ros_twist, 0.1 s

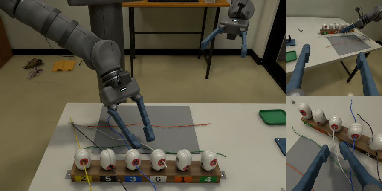R 684 -26 54, 67 26 -70, 36 -93 1, 28. L 444 334 161, 68 -68 -27, -71 -71 0, 124. Camera 1130 -154 520, -79 23 -57, 28 96 0

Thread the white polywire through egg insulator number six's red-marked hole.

right_twist: {linear: {x: -0.054, y: -0.035, z: -0.027}, angular: {x: -0.05, y: -0.02, z: 0.23}}
right_gripper: {position: 0.028}
left_twist: {linear: {x: 0.000, y: 0.000, z: 0.000}, angular: {x: 0.00, y: 0.00, z: 0.00}}
left_gripper: {position: 0.124}
